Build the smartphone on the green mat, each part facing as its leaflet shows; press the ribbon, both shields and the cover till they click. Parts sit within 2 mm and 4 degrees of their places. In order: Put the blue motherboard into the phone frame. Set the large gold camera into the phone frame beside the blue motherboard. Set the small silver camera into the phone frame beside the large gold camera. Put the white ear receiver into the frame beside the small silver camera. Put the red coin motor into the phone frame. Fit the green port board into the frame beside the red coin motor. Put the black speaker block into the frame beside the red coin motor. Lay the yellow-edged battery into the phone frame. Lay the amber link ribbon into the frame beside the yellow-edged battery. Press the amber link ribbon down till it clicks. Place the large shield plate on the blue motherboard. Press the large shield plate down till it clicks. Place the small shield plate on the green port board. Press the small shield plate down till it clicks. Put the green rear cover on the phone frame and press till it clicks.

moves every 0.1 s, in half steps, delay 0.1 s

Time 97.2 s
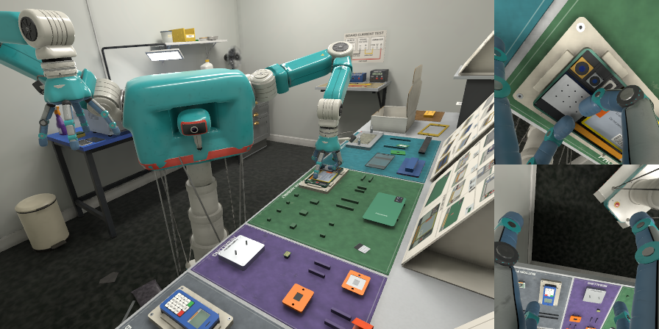C523 R403541402500600500594500534126t500427623i572500623m500572623r428500623e340483437 L561609484497600501578502438010t500512610i586500616m500489609r413500616e586519542

Lt500499500m500501500
hold
Lm500501500
hold
Lt500499500m500501500
hold
Lm500501500
hold
Lm500501500
Lt500499500
hold
Lm500501500
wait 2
L503494505499498498500t500499500r501500500
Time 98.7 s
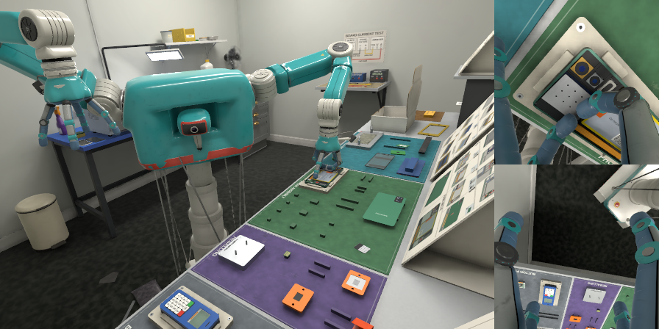C523 R403541402500600500594500534126t500427623i572500623m500572623r428500623e340483437 L561609484497600501578502438005t500509610i586500616m500491609r413500616e586519542

L506492511t500501500i502500499r499500499
L507490512500498496500t500503501i506500496m500497501r495500496
L507490512t500506501i508500494m500494502r492500494
L504494507499498498500t500505501i505500496m500494502r492500494
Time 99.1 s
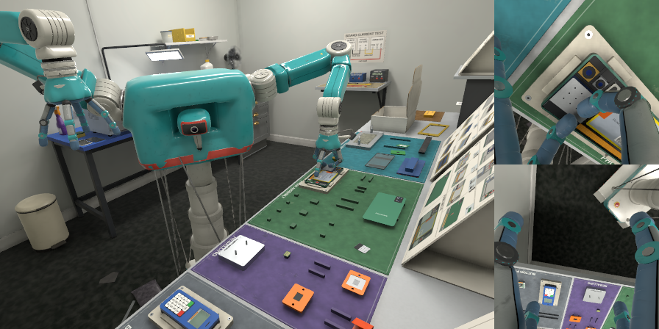C523 R403541402500600500594500534126t500427623i572500623m500572623r428500623e340483437 L562607486500600500579500439007t500511610i590500614m500490610r411500614e585518544

L500498504i504500496
L499504503i503500497
L500510500i503500497r499500499
L500514500
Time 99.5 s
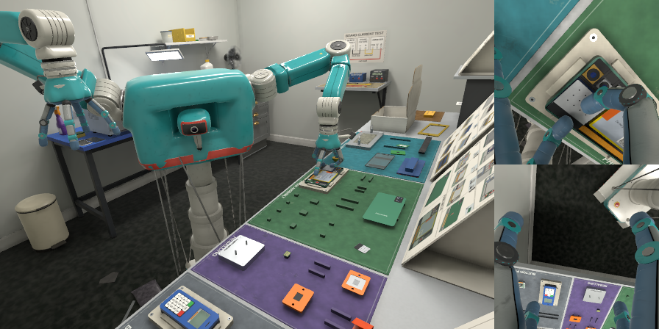C523 R403541402500600500594500534126t500427623i572500623m500572623r428500623e340483437 L563608486500600500580500439016t500515611i593500611m500485611r404500609e585517545

L500516500
L501516502
L501520502m500499502
L501518502t500500501i502500498m500501501r501500501
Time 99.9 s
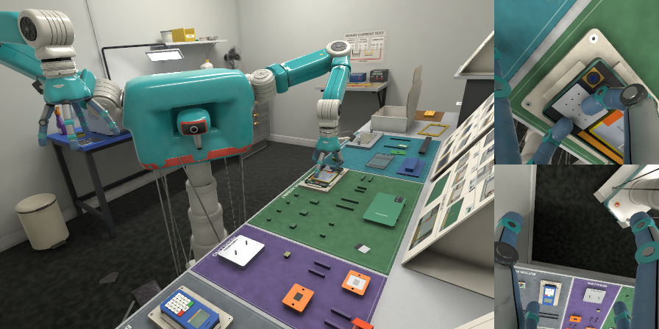C523 R402541402500600500594500534126t500427623i572500623m500572623r428500623e340483437 L563610486500600499580499439016t500515609i593500611m500485609r404500608e586518544

Li500500499m500502501r504500504
Li499500501r505500504
Li499500501r505500504
L499512503503500501500t500500502i501500499m500501502r503500503
L499500503t500502502m500498502r502500502
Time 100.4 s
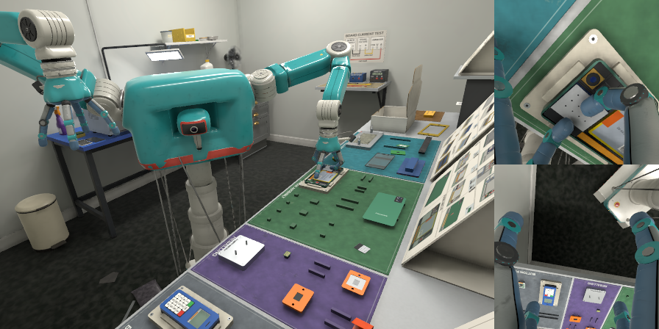C523 R402541402500600500594500534126t500427623i572500623m500572623r428500623e340483437 L563610486500600499580499439015t500515608i591500613m500486607r405500610e586518544

L499484503t500505503i503500497m500494503r501500500
L499474503t500508502m500491503r499500499
L498464501i503500497r497500498
L501446502m500495501r498500498
